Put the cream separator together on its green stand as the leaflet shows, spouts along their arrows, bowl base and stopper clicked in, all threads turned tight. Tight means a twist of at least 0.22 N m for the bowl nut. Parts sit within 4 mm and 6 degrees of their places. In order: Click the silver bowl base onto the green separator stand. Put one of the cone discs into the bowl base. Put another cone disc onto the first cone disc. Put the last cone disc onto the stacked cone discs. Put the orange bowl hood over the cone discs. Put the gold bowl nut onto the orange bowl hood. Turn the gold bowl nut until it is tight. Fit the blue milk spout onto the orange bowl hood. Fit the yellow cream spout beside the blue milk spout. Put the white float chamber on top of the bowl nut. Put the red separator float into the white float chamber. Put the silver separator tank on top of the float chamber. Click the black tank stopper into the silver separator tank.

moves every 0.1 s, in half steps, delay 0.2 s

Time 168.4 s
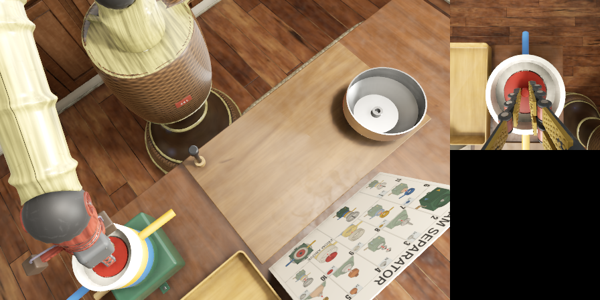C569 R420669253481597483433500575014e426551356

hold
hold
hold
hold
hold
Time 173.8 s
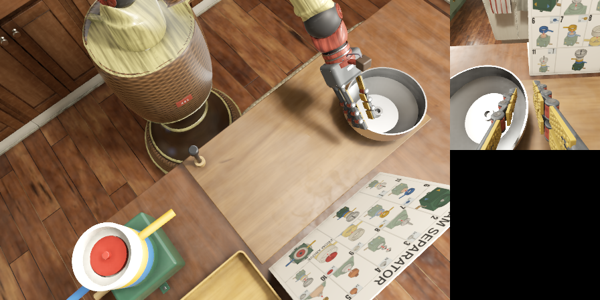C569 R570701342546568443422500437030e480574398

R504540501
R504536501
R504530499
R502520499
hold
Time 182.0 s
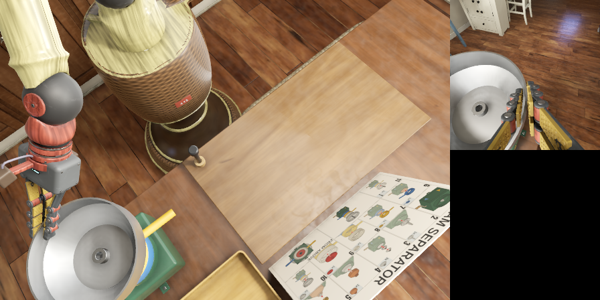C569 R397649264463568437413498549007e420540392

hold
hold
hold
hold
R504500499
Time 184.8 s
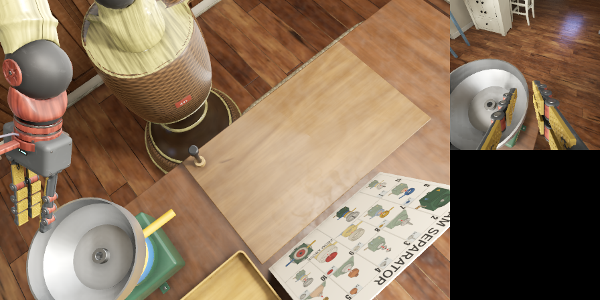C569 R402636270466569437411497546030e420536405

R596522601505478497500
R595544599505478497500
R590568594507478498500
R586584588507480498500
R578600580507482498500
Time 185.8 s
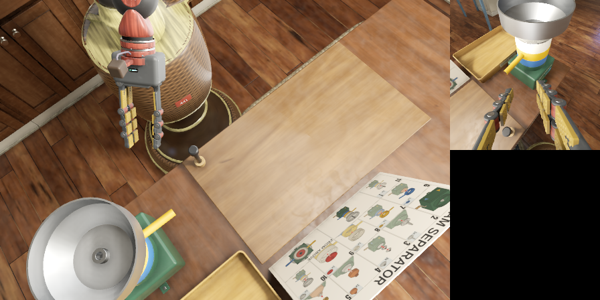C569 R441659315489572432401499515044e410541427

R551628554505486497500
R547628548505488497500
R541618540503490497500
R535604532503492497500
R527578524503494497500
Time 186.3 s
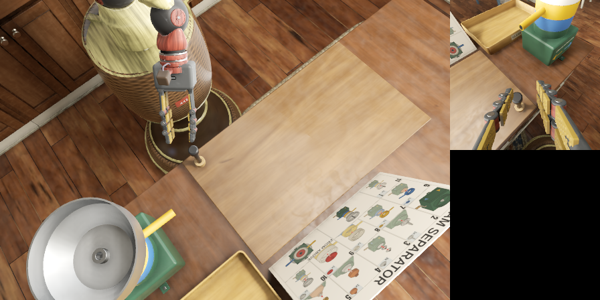C569 R453690329496573432400499504044e418554416

R519554516502496499500
R513528506
R508512502502498499500
hold
hold
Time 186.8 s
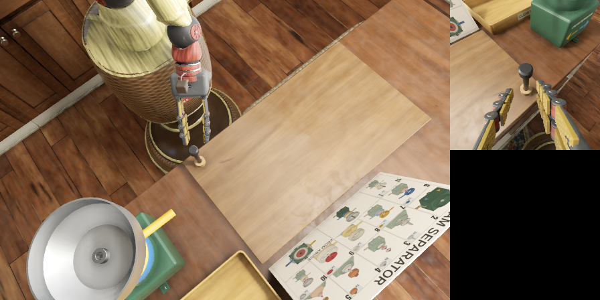C569 R458708335499574433400500501044e424565410

hold
hold
R503512488
R502520478499500502500
R500526471
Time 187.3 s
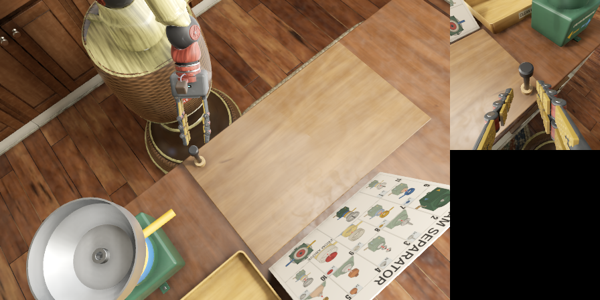C569 R458708335500575433400501500044e424565411

R502528471
R502530471e493520494
R503528474e500514485
R504524476e500510485
R506522479
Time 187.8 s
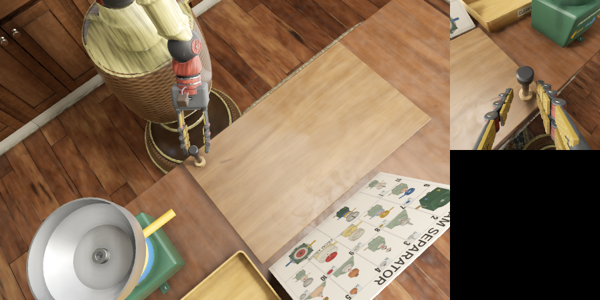C569 R457714328500575433400500500044e427570406

hold
R504506495
R504500499
hold
hold
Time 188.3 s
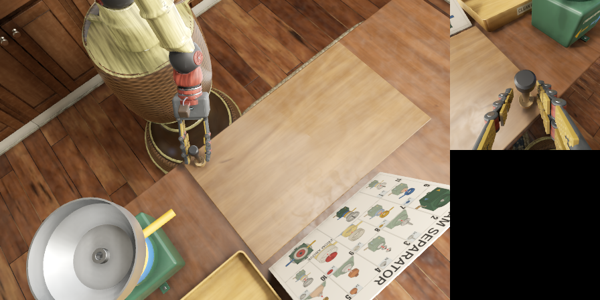C569 R457718324500574433400500500044e431573402

hold
hold
R506500500
hold
hold
hold
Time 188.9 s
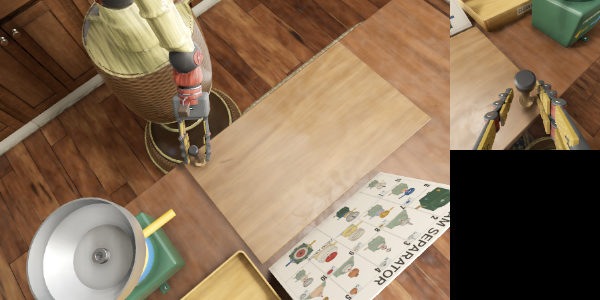C569 R457717324500574433400500500044e431573402

R505500497500500500460
R504500499500500500460
R504502499500500500460
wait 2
R506500500500500500460
R506500500500500500465
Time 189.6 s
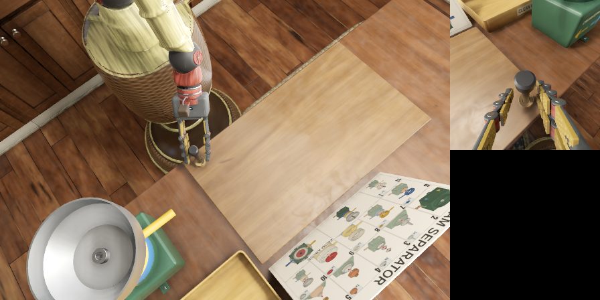C569 R457717324500574433400500500042e431573402

hold
hold
hold
hold
hold
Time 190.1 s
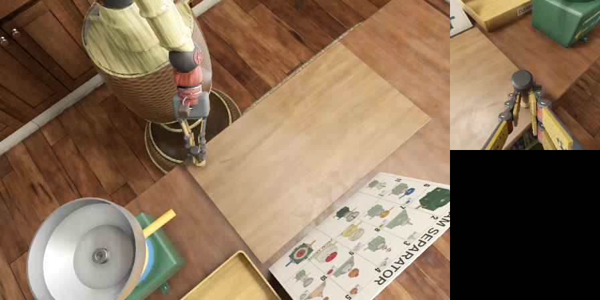C569 R457717324500574433400500500014e431572402

R504502499
hold
hold
R504484499
R505462497
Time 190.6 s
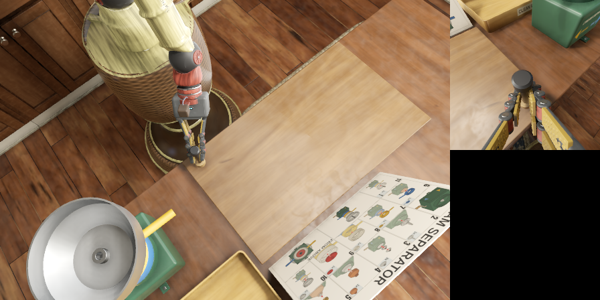C569 R457717324500574433400500500013e431572402

R503432490500502500500
R497414482
R489396466499506502500
R480388451499510502500
R478382444499512502500
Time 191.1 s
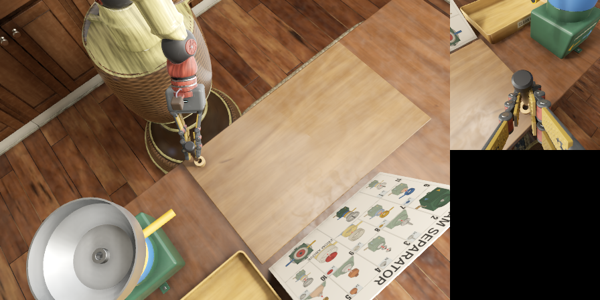C569 R456702322500574433400500500013e427563406

R477380442499512502500
R477380442499512502500
R477380442499512502500
R477380442499512502500
R477380442499512502500
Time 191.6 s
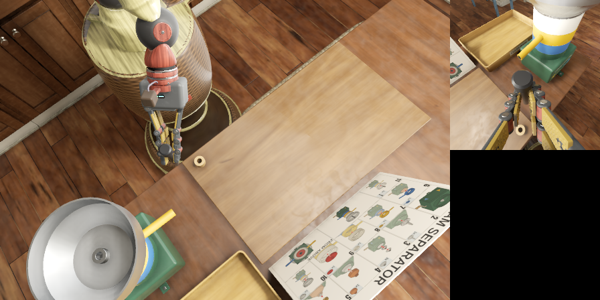C569 R449672309494575434400500509013e421545412

R477382442499512502500
R477382442499512502500
R479382442498510501500
R477386440498510501500
R469404425499514502500
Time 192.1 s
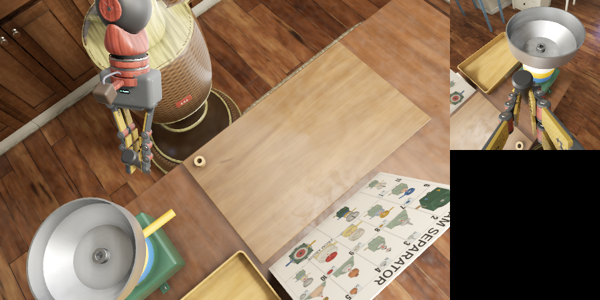C569 R442642295488575435402500519013e417535418

R459428408499518502500
R450460389499520502500
R445484383498522501500
R446506387498522501500
R453520402498520501500
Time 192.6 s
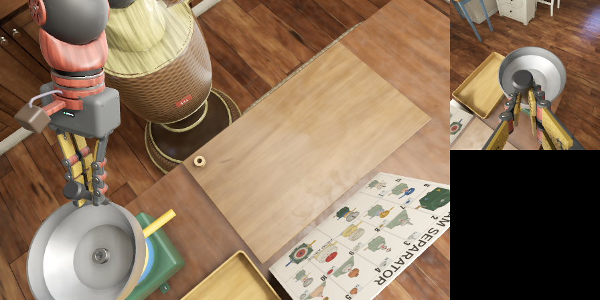C569 R431622273479575437405500531013e420534412

R465542430498514501500
R481560457498508501500
R495574482
R502578494
R506570502
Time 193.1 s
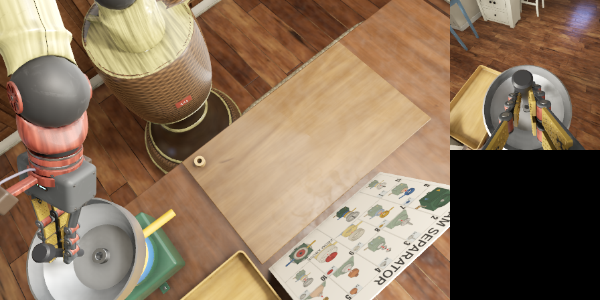C569 R421630253471575440410500543013e424537390

R506554502
R506532502500500500500
hold
hold
hold
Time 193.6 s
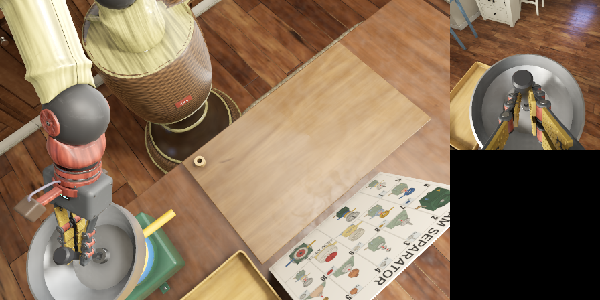C569 R421642253471574440410500543013e426539384

hold
hold
hold
R504508499
hold
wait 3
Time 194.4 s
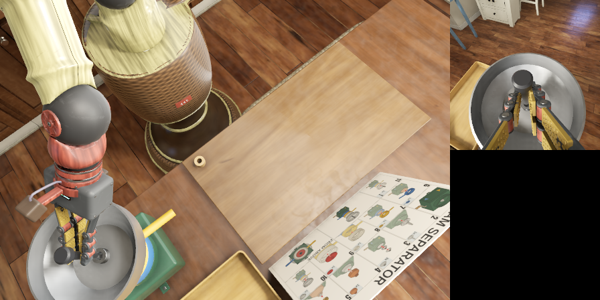C569 R421643253471574440410500543013e426539384

R504508501498500499500
R501512502494500498500
R501516504492500498500
R501514502
R504514501
R504516499
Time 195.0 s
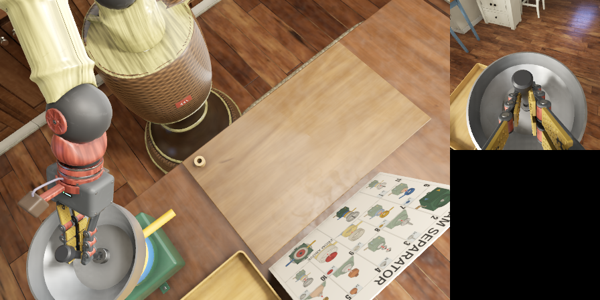C569 R420645254472572437410503543013e425539385

R506516500
R504514499
R504512501
R504514501
R504514501
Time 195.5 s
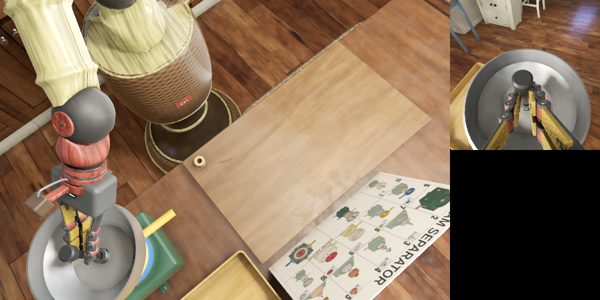C569 R420647254472572437410503543013e426540384

R504512499
R504512499
hold
hold
hold
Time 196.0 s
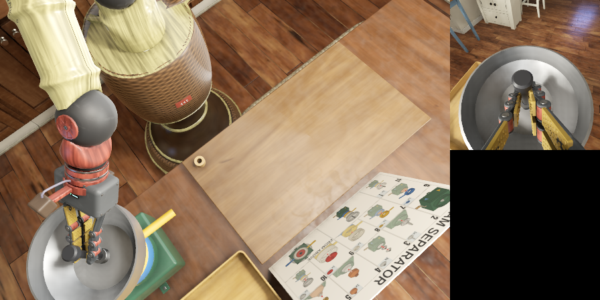C569 R420650254472572437410503543013e426540383

hold
R504512499
R504518499
R504524499
R504522499
R504524499
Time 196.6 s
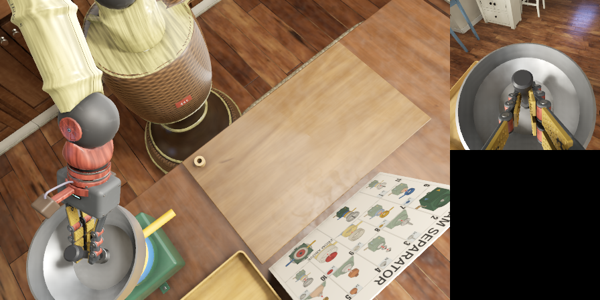C569 R420651254472572437410503543013e426541382

R504530499
R505532497
hold
hold
hold
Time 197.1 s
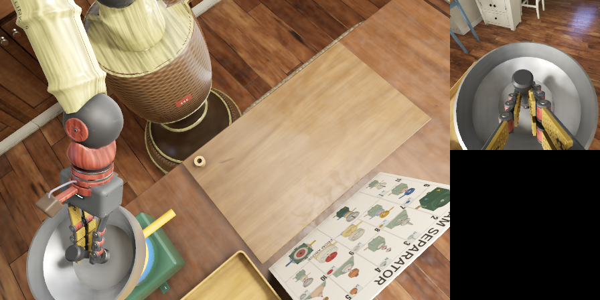C569 R420652254471571436410502544013e426542380

R504520499
R504510499
R504504499
R504498499
R504496501
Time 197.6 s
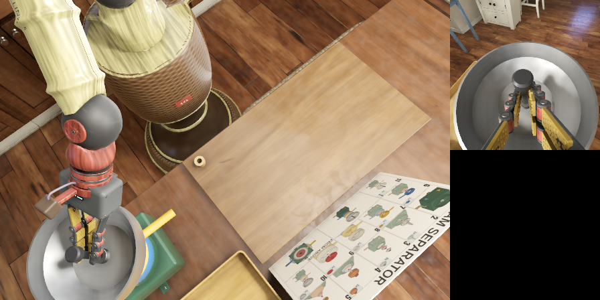C569 R420652254471572437410502544013e426542380

R504496501
hold
hold
hold
hold
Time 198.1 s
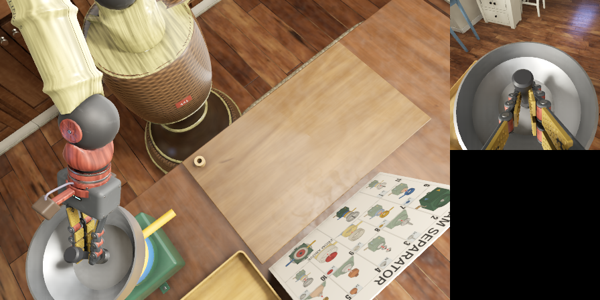C569 R420651254472572437410503543013e426541381

R504504499
R504506499
hold
R504504501
hold
hold
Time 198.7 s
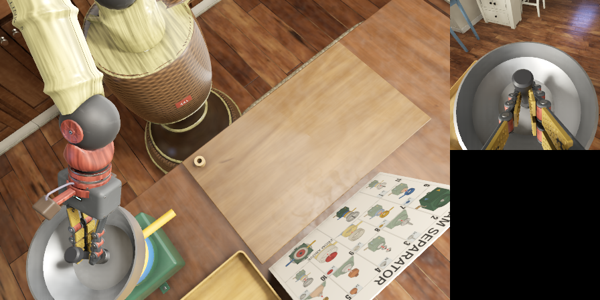C569 R420652254472572437410503543013e426541381

hold
R504502499500500500532
hold
hold
hold
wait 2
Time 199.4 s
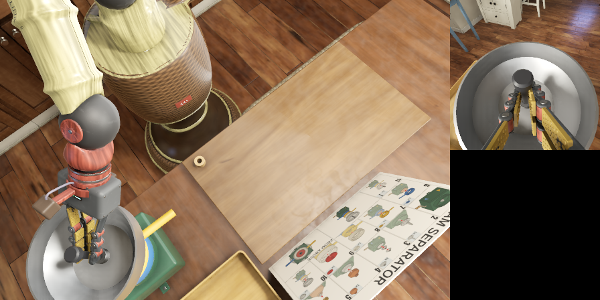C569 R420652254472572437410503543014e426541381

hold
hold
hold
hold
R506502502
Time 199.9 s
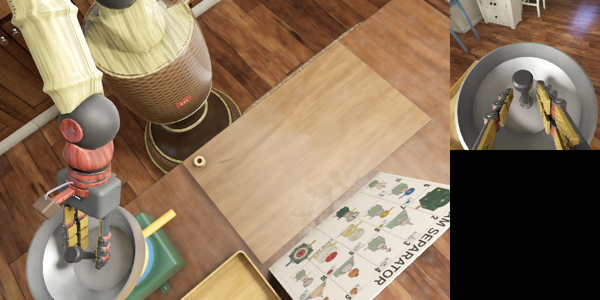C569 R420652254472572437410503543045e426541381

R507490504
R509474511
R515450521
R519436530
R523424537
R525426546
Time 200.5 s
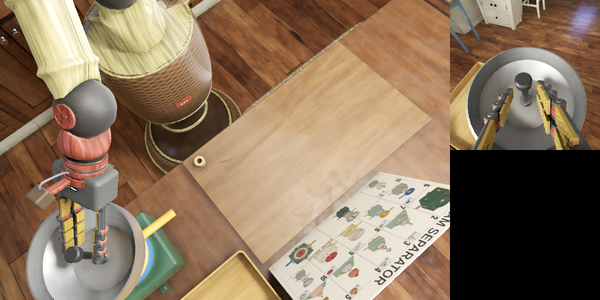C569 R421644257472572436410503543045e425539386

R531432554
R535438562
R535446562
R534456557
R528468543
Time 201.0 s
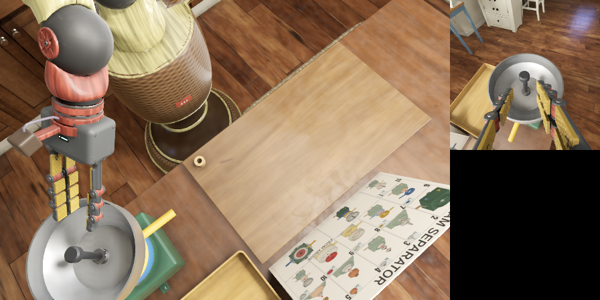C569 R427625270472572436410503543045e422535404

R521480529
R513494514
hold
hold
hold
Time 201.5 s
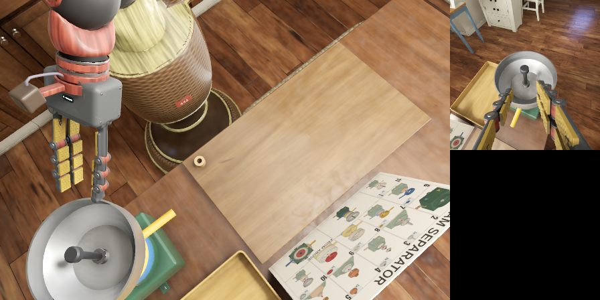C569 R431618279472572436410503543045e419534414

R504504501
hold
hold
hold
R506504500
hold
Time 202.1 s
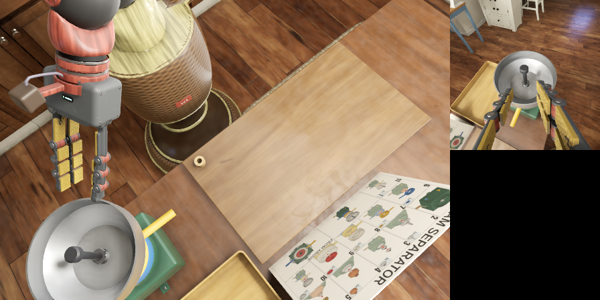C569 R431618279472572437410503543045e419534414

hold
hold
R504504499
hold
hold
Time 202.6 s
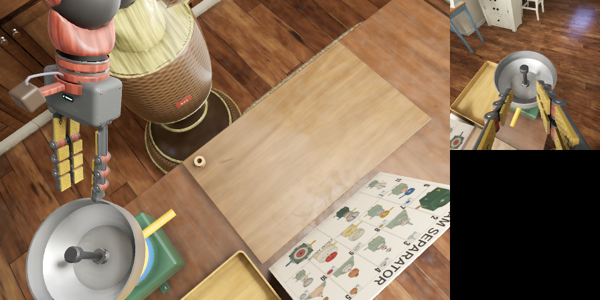C569 R431618279472572437410503543045e419534414

hold
hold
hold
hold
hold
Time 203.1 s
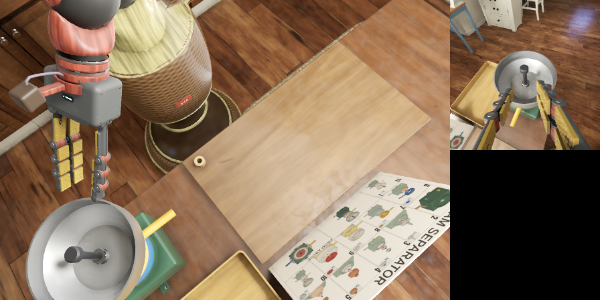C569 R431618279472572437410503543045e419534414

done
